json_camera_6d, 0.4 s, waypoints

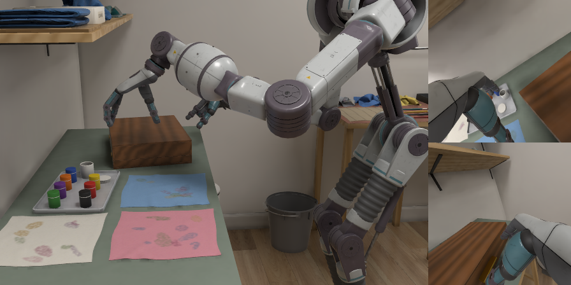R -74 -89 1866, -71 70 -7, -40 -33 85, 64, tips 22 0 154, 22 114 157, 8 54 92. L -254 -73 1513, 0 96 29, 99 -3 10, 119, tips 22 14 152, 30 -130 154, 6 -130 154. Base. Camera 553, 0 -96 -29
{"right": {"position": [-0.074, -0.089, 1.866], "rotation": [-0.575, -0.636, -0.515, -0.401, -0.329, 0.855], "gripper": 0.064, "thumb": [0.022, 0.000, 0.154], "index": [0.022, 0.114, 0.157], "middle": [0.008, 0.054, 0.092]}, "left": {"position": [-0.254, -0.073, 1.513], "rotation": [-0.107, -0.285, 0.952, 0.994, -0.032, 0.102], "gripper": 0.119, "thumb": [0.022, 0.014, 0.152], "index": [0.030, -0.130, 0.154], "middle": [0.006, -0.130, 0.154]}, "base": [0.000, 0.000, 0.000]}

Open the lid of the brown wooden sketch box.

{"right": {"position": [-0.076, -0.063, 1.849], "rotation": [-0.553, -0.745, -0.372, -0.250, -0.277, 0.928], "gripper": 0.063, "thumb": [0.022, 0.002, 0.153], "index": [0.021, 0.119, 0.155], "middle": [0.008, 0.054, 0.093]}, "left": {"position": [-0.254, -0.073, 1.513], "rotation": [-0.107, -0.286, 0.952, 0.994, -0.032, 0.102], "gripper": 0.119, "thumb": [0.022, 0.014, 0.152], "index": [0.030, -0.130, 0.154], "middle": [0.006, -0.130, 0.154]}, "base": [0.000, 0.000, 0.000]}
